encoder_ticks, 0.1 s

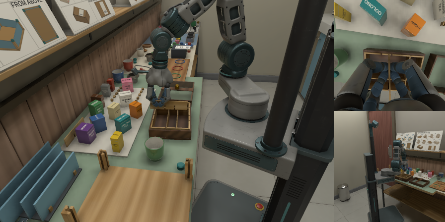R joints 50 -95 7 127 2 41 147, 398 91 123, 7 3 -100, -22 -97 -5, 7, tips 0 -13 156, 12 0 157, 0 13 156, -13 0 156. Torso joints 592. Base. Camera -86 760 600, 47 -70 -54, -84 -54 -2
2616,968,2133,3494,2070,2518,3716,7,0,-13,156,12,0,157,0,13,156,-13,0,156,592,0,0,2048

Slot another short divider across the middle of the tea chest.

2628,971,2140,3513,2064,2504,3751,0,0,-3,151,-4,-1,148,0,-2,148,2,-1,147,592,0,0,2048
